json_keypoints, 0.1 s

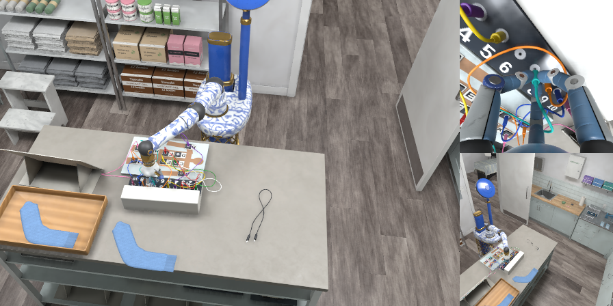R 655 -233 85, 4 1 -100, 37 -93 1, 6, tips 0 -12 145, 9 5 144, -9 5 144. Base. Camera 1852 279 1796, -64 -7 -76, -12 99 1
{"arm": {"points": [650.3, -234.0, 204.8, 650.2, -220.9, 84.9, 659.9, -245.1, 85.0], "thumb": [0.0, -12.5, 144.6], "index": [9.1, 5.2, 144.2], "middle": [-8.7, 5.2, 144.0]}, "base": [0.0, 0.0, 0.000]}

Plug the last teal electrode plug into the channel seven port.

{"arm": {"points": [650.5, -233.9, 203.3, 651.5, -223.6, 83.4, 659.0, -242.2, 83.5], "thumb": [0.0, 1.3, 136.9], "index": [-5.8, -2.9, 134.2], "middle": [5.5, -4.7, 134.0]}, "base": [0.0, -0.2, 0.000]}
